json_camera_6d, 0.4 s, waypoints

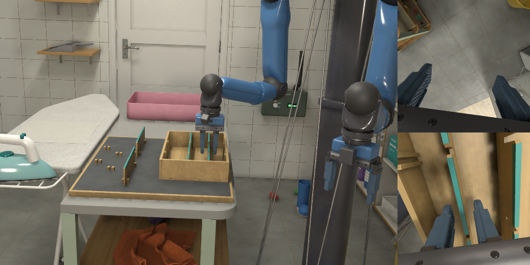R 34 58 1598, -3 96 29, -100 -4 1, 32. L 355 137 1102, -3 96 29, 73 22 -64, 94. Base. Camera 585, 4 -96 -29
{"right": {"position": [0.034, 0.058, 1.598], "rotation": [-0.025, 0.287, -0.958, -0.999, -0.040, 0.014], "gripper": 0.032}, "left": {"position": [0.355, 0.137, 1.102], "rotation": [0.678, -0.190, 0.710, 0.734, 0.221, -0.642], "gripper": 0.094}, "base": [0.000, 0.000, 0.000]}

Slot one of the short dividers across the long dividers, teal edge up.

{"right": {"position": [0.008, 0.027, 1.573], "rotation": [-0.025, 0.287, -0.958, -0.999, -0.040, 0.014], "gripper": 0.032}, "left": {"position": [0.354, 0.138, 1.102], "rotation": [0.678, -0.190, 0.710, 0.734, 0.221, -0.642], "gripper": 0.094}, "base": [0.000, 0.000, 0.000]}
